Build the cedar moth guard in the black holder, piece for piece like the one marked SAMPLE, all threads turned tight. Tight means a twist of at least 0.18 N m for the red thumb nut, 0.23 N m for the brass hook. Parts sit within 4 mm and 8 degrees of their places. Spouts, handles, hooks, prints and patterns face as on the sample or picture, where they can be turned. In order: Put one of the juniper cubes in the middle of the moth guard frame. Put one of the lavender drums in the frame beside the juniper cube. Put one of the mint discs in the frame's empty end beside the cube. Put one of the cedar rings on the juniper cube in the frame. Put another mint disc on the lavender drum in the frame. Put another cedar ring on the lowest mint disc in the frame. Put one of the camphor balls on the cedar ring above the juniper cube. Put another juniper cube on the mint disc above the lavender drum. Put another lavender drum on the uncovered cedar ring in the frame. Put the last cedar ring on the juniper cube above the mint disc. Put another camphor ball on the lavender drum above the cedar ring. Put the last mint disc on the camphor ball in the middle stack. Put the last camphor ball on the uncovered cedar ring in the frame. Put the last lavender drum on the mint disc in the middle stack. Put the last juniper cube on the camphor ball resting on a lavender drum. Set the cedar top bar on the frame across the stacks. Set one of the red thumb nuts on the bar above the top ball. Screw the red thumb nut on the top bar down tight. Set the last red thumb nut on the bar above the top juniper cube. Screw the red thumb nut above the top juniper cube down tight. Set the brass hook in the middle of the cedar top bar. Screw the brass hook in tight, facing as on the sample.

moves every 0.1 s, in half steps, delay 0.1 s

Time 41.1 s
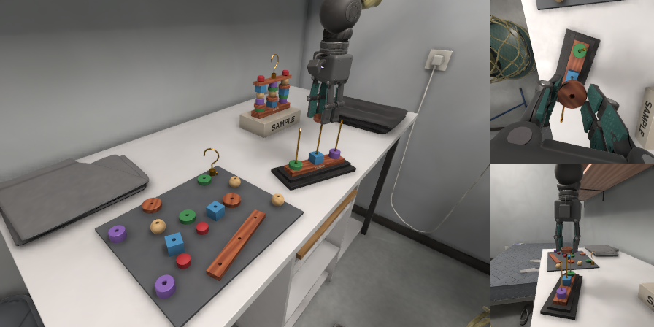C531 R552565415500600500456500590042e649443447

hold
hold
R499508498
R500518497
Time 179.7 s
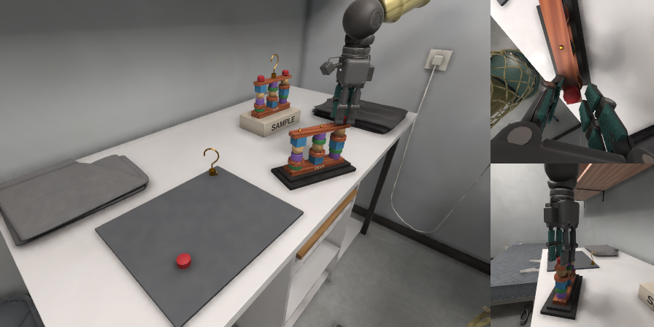C531 R568568422500600500486500599037e675470461

R500500497501396502500
R500500497501394502500e504514505
R500500500500396500500
R500500500500398500500e505516506
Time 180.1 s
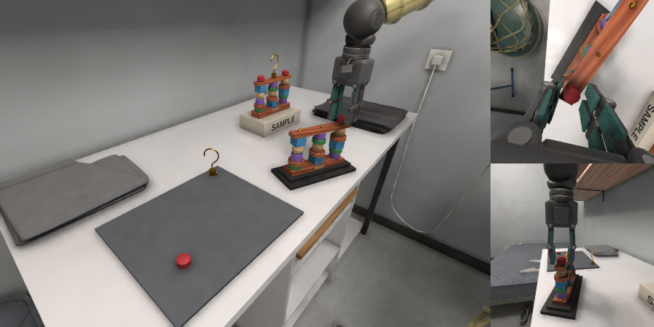C531 R568568422500600500420500560037e675473462

R499498498498396501500
R499498498500396500500
R500500500500396500500e501516504
R500500497500396500500
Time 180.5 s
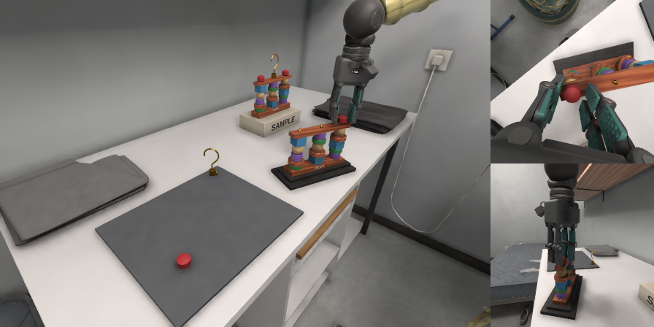C531 R568568422500600500401500487037e676476463

R500500500498396501500
R500498500498396501500e503512503
R499498498500396500500
R499500498500396500500e504510505
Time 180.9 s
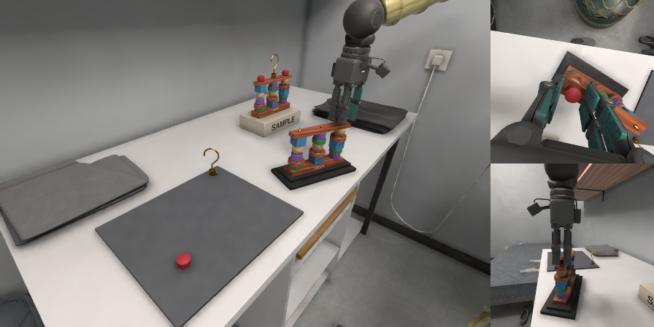C531 R568568422500600500438500422037e676478464

R500500500500396500500
R502500499500398500500
R500498497498428501500e501510502
R499498498500468500500
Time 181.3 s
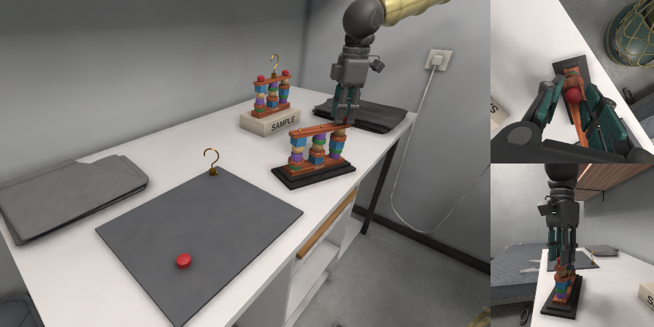C531 R568568422500600500508500400037e677480464

R500500500
R500500500500500500476
hold
hold
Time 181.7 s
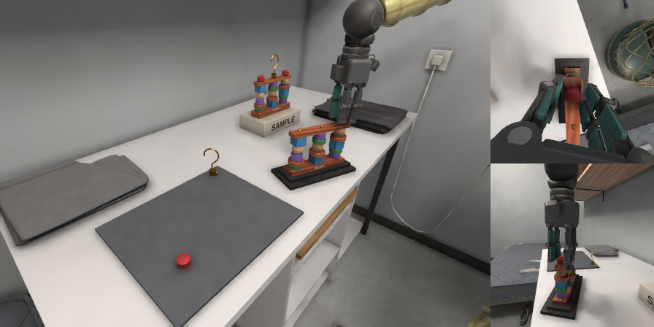C531 R568568422500600500515500401037e677480464

hold
hold
hold
hold
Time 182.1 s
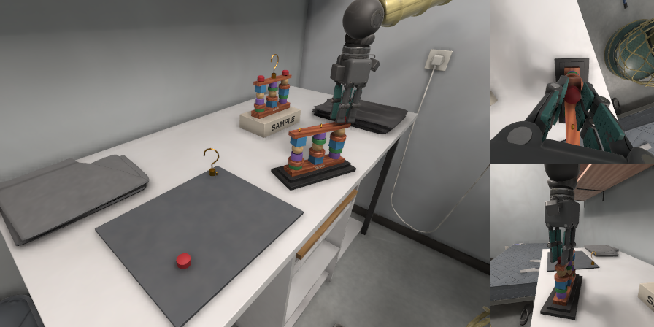C531 R568568422500600500515500401023e677480464

hold
hold
R499500498500530500500
R499500498500572500500
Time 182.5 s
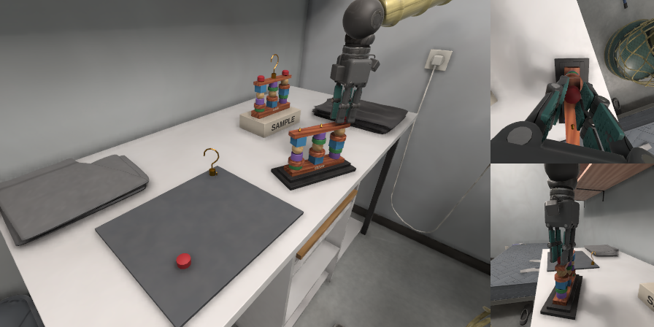C531 R568568422500600500506500400023e677480464

R499500498500598500500e502494499
R499500498500604500500
R499500498500604500500e499494498
R499500498502604499500
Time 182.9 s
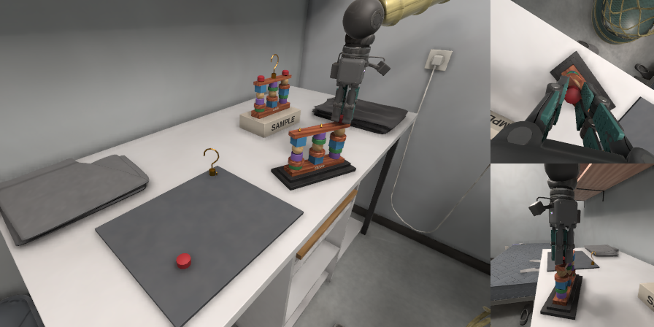C531 R568568422500600500437500423022e676478464

R500500500502604499500e502492499
R500500500502604499500
R500500497502606499500
R500500497502604499500e497488497
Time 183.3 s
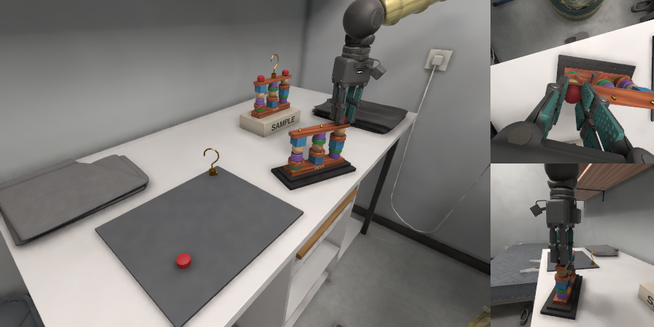C531 R568568422500600500402500480022e676476463

R499500498502604499500
R500500500500604500500e496490495
R500500500500604500500
R500500500502604499500e496486495
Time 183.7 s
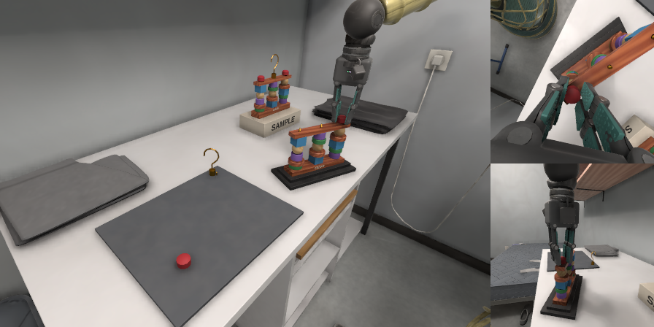C531 R568568422499600500416500554022e676474462

R500500500500604497500
R499500498499606498500e496486495
R500500497500606500500
R500500497500604500500e496486495
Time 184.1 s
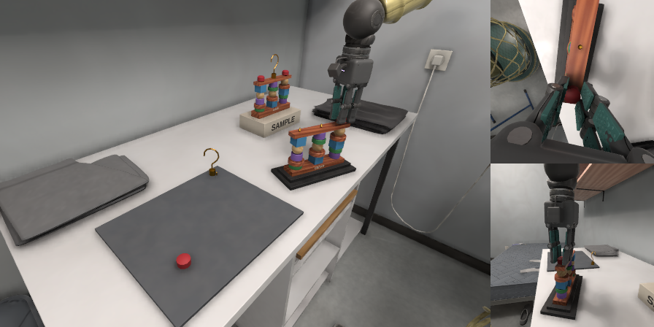C531 R568568422499600500488500599022e675469461

R500500500499604498500
R500500500499604498500e493486495
R500500500499604498500
R500500497502604499500e493482492
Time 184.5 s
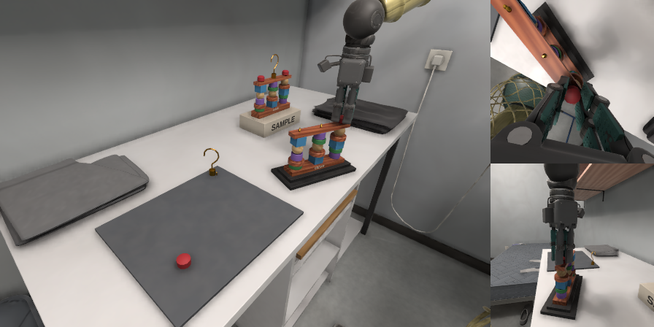C531 R568568422500600500560500580022e674466459

R499500498502606499500
R499500498500604500500e492480491
R499500498500604500500
R499500498500604500500e491476489
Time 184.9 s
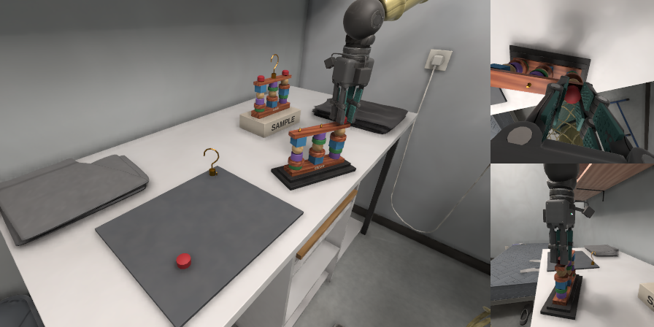C531 R568568422500600500599500514022e672460457

R499500498500604500500
R499500498500604500500e490476488
R499500498500604497500
R500500500499588498500e490476488
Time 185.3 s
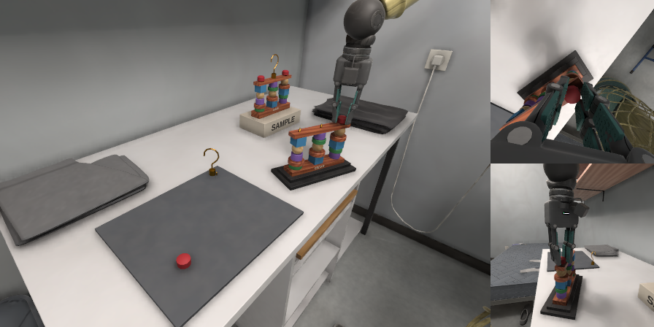C531 R568568422500600500580500440022e670454454

R499500498500548500500
hold
hold
R499500498499500498514
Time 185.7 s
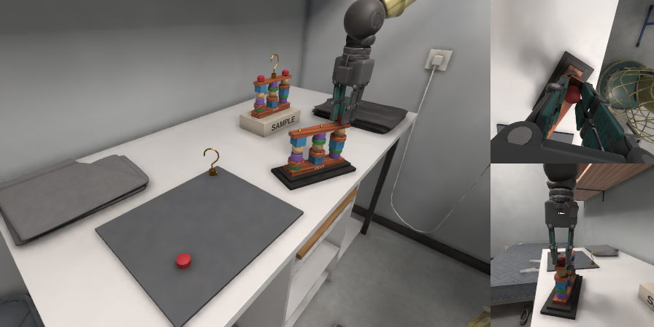C531 R568568422499600500566500425022e669453453

hold
hold
R500500500
R500500500500496500500
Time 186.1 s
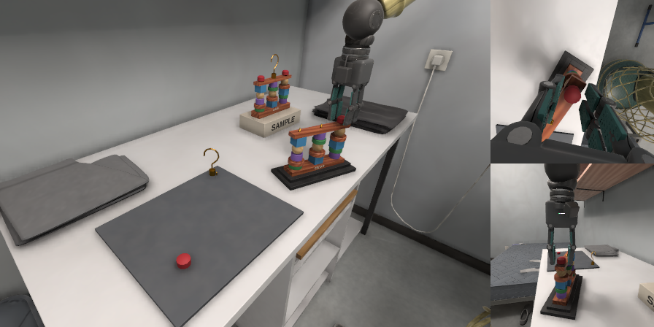C531 R568568422500600500566500425037e669453453

R500500500501464502500e508514506
R499498498501424502500e512528514
R502500499500402500500
R500500500500396500500e510528515
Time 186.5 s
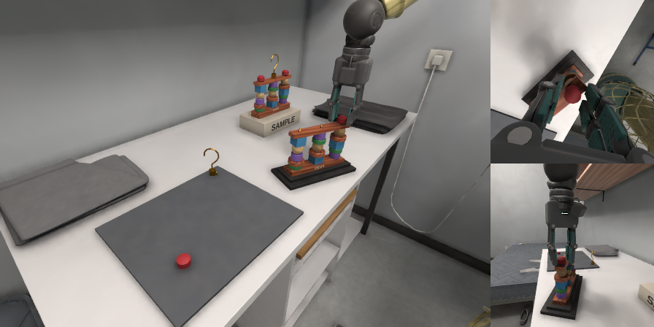C531 R568568422500600500593500462037e670457456

R499500498500396500500
R500498500500396500500e510528512
R500500500500396500500
R502500499498396501500e508526509
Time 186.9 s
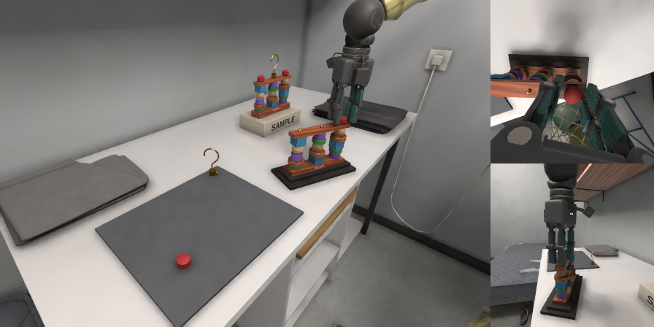C531 R568568422500600500592500538037e672462458

R499498498498396501500e509526511
R499500498500396500500
R500500500500396500500e504520507
R499498498500396500500
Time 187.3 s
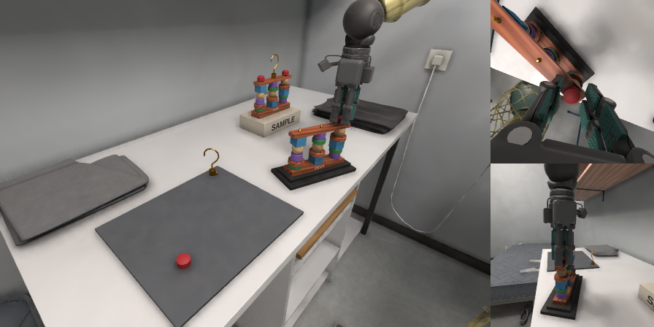C531 R568568422500600500539500592037e674467460

R502498499500398500500e507520508
R502500499500396500500
R499502498498396501500e507518508
R499500498498396501500
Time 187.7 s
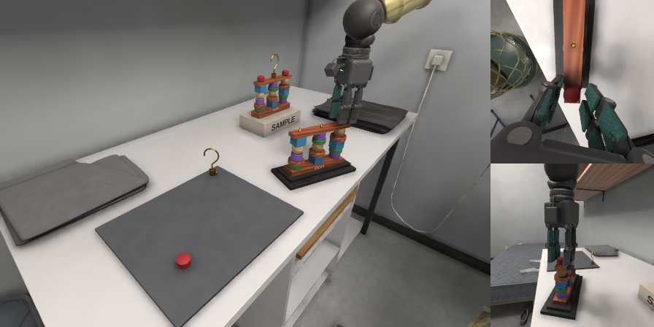C531 R568568422500600500464500593037e675471461

R500500500500396500500e505516506
R500498500501396502500
R499500498500396503500e507516505
R500498497498394501500
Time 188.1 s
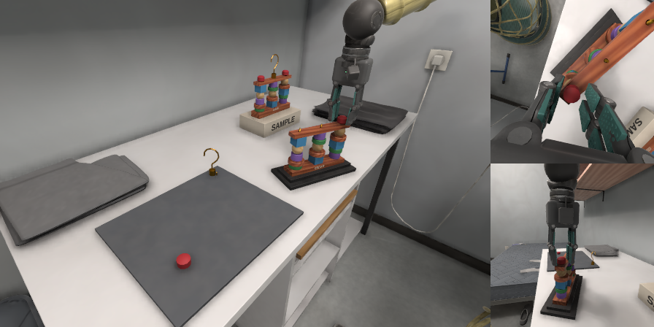C531 R568568422499600500409500541037e676474462

R502500499500396500500e501514504
R500500500500396500500
R499500498500396500500e501514504
R499498498500396500500
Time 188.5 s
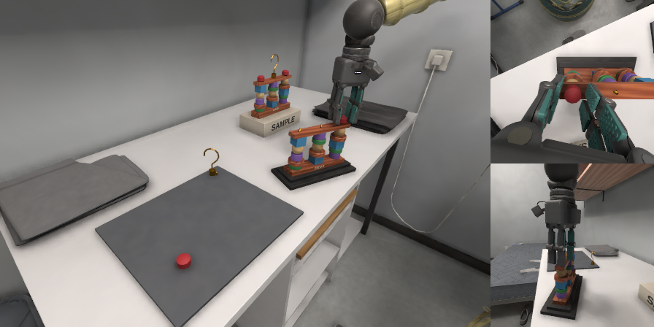C531 R568568422500600500406500465037e676476463

R502500499500396500500
R500498500498396501500e505512503
R499498498498396501500
R500500500500396500500e504512505
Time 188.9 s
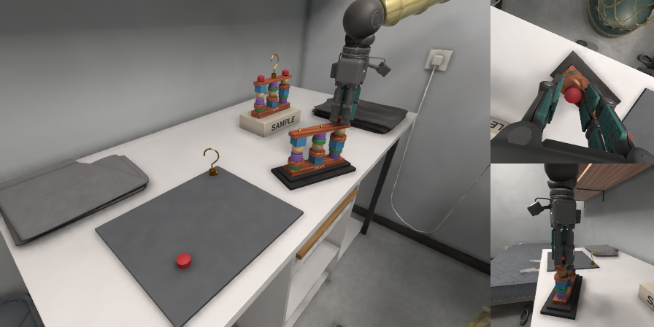C531 R568568422500600500458500409037e677479464

R499500498501396502500
R499500498500416500500
R500498497500456500500
hold
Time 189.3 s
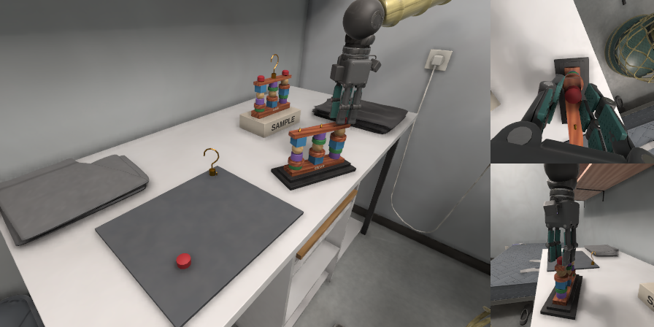C531 R568568422500600500515500401037e677480464

hold
R500500500500502500476
hold
hold
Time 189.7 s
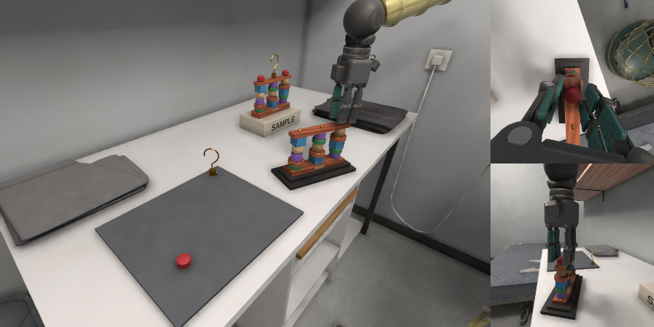C531 R568568422500600500515500401023e677480464

hold
hold
hold
R499500498500518500500
R499500498500560500500e500500500
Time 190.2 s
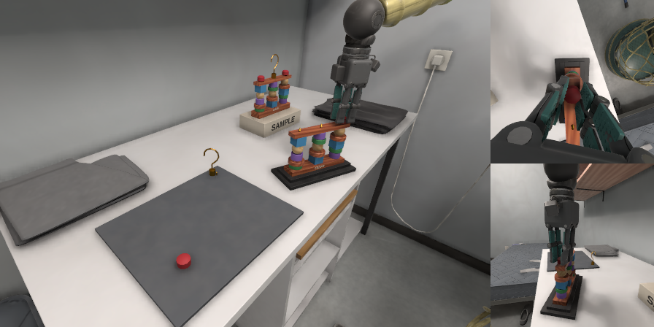C531 R568568422500600500514500401023e677480464

R499500498500592500500
R500500500500602500500
R500500500500604500500e502494499
R499500498500604500500
